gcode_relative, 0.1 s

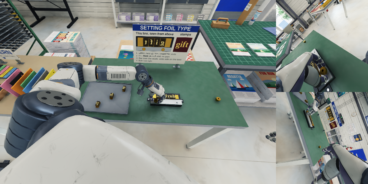R 469 -340 209, 41 -12 -91, 48 87 10, 96, tips 15 -12 123, 21 106 124, 4 106 125, -13 107 122, -28 104 102. L 477 181 49, -1 0 -100, -40 91 1, 29, tips 15 -25 124, 24 -69 126, 6 -69 126, -10 -41 63, -21 -39 58. Base. Head 37 54. Camera 108 44 649, 47 36 -81, 60 -80 0

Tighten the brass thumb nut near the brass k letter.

T2 G91 G1 X0.0 Y0.0 Z0.0 A0.1 B0.2 C9.7 S29.4
